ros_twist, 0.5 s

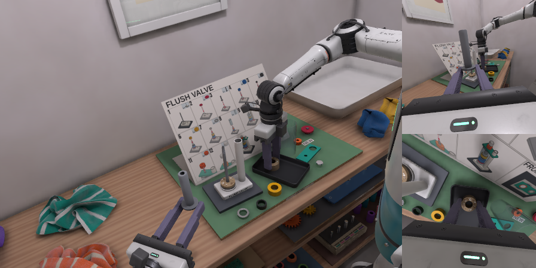R 452 -183 41, 0 0 -100, -13 -99 0, 45. L 503 191 177, 15 -99 0, -99 -15 0, 39. Base. Camera 162 523 682, 53 -65 -55, -83 -54 -15

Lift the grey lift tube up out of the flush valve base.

right_twist: {linear: {x: 0.000, y: 0.000, z: 0.018}, angular: {x: 0.01, y: 0.00, z: 0.00}}
right_gripper: {position: 0.056}
left_twist: {linear: {x: 0.000, y: 0.000, z: 0.000}, angular: {x: 0.00, y: 0.00, z: 0.00}}
left_gripper: {position: 0.029}
cmd_vel: {linear: {x: 0.000, y: 0.000}, angular: {z: 0.000}}
